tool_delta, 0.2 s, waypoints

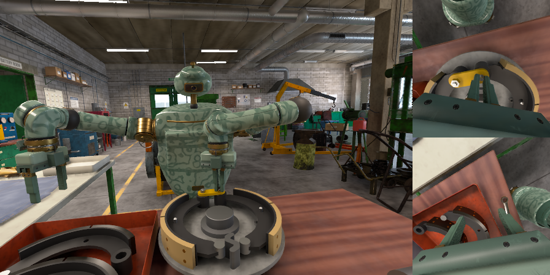R -452 205 509, -1 100 1, 9 -1 100, 74. L 34 254 606, 0 100 -2, 96 0 -29, 9. Base. Camera 358, -1 14 99, 100 4 0

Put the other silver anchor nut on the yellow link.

R500500500 L501500500500500519491 B500500500
